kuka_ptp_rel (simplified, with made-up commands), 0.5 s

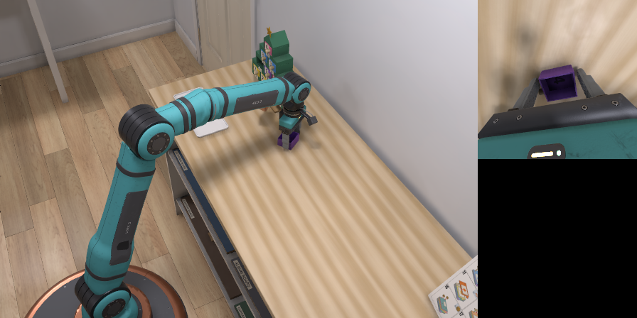R joints 3 21 87 0 72 -109, 853 -46 27, 0 0 -100, -96 -28 0, 74. Base. Camera -168 -968 1322, 45 54 -71, 75 -67 -3

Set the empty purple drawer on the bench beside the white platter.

PTP_REL {A1 0.04, A2 0.07, A3 0.05, A4 0.13, A5 -0.12, A6 -0.08}
GRIP(69.3)
